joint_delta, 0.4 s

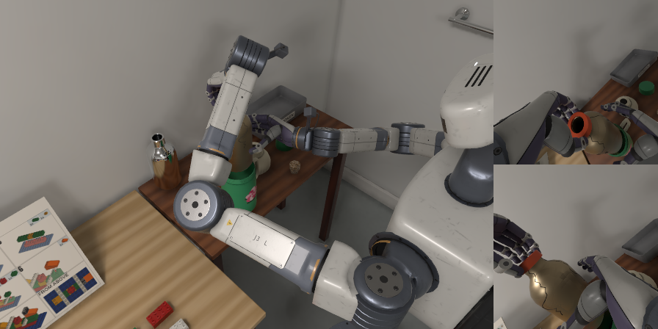R joints 46 31 -58 120 -6 -61 142, 597 -1 290, 54 81 -21, 83 -55 0, 96, tips 15 -20 119, 21 114 120, 3 115 121, -12 115 117, -28 112 97. L joints 90 16 -57 86 56 -99 45, 617 26 399, 0 0 -100, -98 21 0, 44, tips 15 -16 125, 21 -76 126, 3 -74 126, -12 -68 121, -27 -70 109. Torso joints 669. Base. Camera 8 562 1010, 51 -48 -72, -71 -70 -3

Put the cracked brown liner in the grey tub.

R518450489451487495498500t500500500i500500500m500500500r500500500l500500500 L501500500501500499501485t503466490i499522495m501514496r500500500l500499500
